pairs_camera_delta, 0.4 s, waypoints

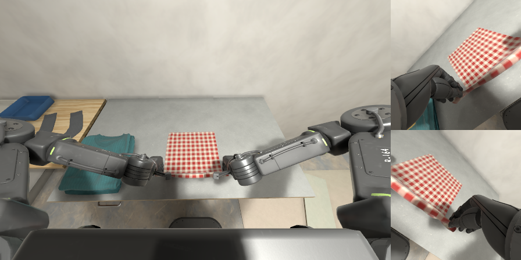R 128 178 554, 1 75 66, -1 -66 75, 0, tips 13 35 106, 18 44 106, 6 45 107, -10 38 102, -24 40 92. L -147 179 552, 1 75 67, 2 67 -75, 0, tips 12 -36 105, 18 -44 106, 4 -43 106, -11 -38 102, -23 -40 92. Base. Head 0 52. Camera 1531, 0 -61 -79

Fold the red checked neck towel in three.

R: position x=+0 y=+34 z=+28 rotation rx=-1.7 ry=+0.0 rz=+0.0 thumb thumb_x=+4 thumb_y=+39 thumb_z=-22 index index_x=-2 index_y=-21 index_z=-11 middle middle_x=-2 middle_y=-14 middle_z=-7 ring ring_x=+0 ring_y=+0 ring_z=+0 little little_x=+0 little_y=+0 little_z=+0 | L: position x=+0 y=+34 z=+29 rotation rx=-1.6 ry=+0.0 rz=+0.0 thumb thumb_x=+5 thumb_y=-38 thumb_z=-21 index index_x=-3 index_y=+24 index_z=-12 middle middle_x=+1 middle_y=+12 middle_z=-7 ring ring_x=+0 ring_y=+0 ring_z=+0 | base forward=+0 left=+0 turn_left=+0.0
